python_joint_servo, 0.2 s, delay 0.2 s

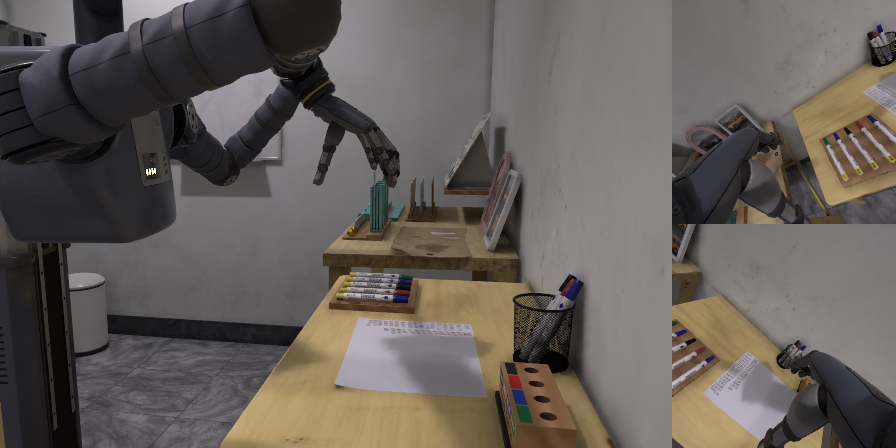R joints 108 13 -88 115 -108 96 -79, 439 42 278, 0 0 -100, 100 0 0, 96, tips 15 -12 123, 21 106 124, 4 106 125, -13 107 122, -28 104 102. L joints 6 68 31 120 73 -98 17, 423 445 277, 0 0 -100, -100 0 0, 96, tips 15 12 123, 21 -106 124, 4 -106 125, -13 -107 122, -28 -104 102. Torso joints 625. Base. Camera 446 -881 354, -4 99 -16, 100 4 0
right.servo_j([1.883, 0.229, -1.534, 2.007, -1.883, 1.669, -1.384])
right.gripper.move(0.096)
right.move_thumb(0.015, -0.012, 0.123)
right.move_index(0.021, 0.106, 0.124)
right.move_middle(0.004, 0.106, 0.125)
right.move_ring(-0.013, 0.107, 0.122)
right.move_little(-0.028, 0.104, 0.102)
left.servo_j([0.109, 1.187, 0.535, 2.094, 1.268, -1.704, 0.304])
left.gripper.move(0.096)
left.move_thumb(0.015, 0.012, 0.123)
left.move_index(0.021, -0.106, 0.124)
left.move_middle(0.004, -0.106, 0.125)
left.move_ring(-0.013, -0.107, 0.122)
left.move_little(-0.028, -0.104, 0.102)
torso.move(0.625)
base.move(0.000, 0.000, 0.000)

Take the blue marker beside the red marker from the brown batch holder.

right.servo_j([1.883, 0.224, -1.535, 2.003, -1.883, 1.669, -1.384])
left.servo_j([0.104, 1.181, 0.545, 2.094, 1.267, -1.708, 0.298])
base.move(0.000, 0.000, -0.034)
